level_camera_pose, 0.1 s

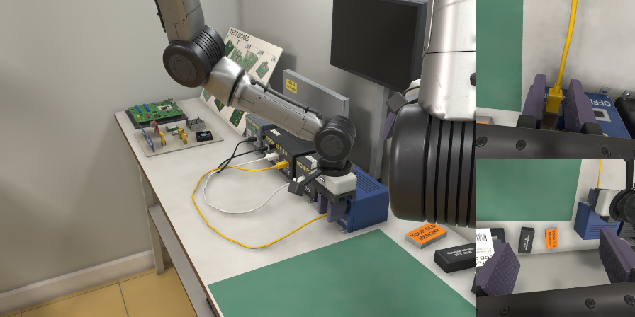R 274 330 657, -23 96 18, -62 -29 73, 94. L 174 555 819, 0 100 0, -39 0 92, 25. Base. Camera 604, -2 45 89, 100 5 0
R568582414477596518438471573094 L544639455500600500461500592025 B500500500

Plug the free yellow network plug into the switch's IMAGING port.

L543638455500600500461500592040
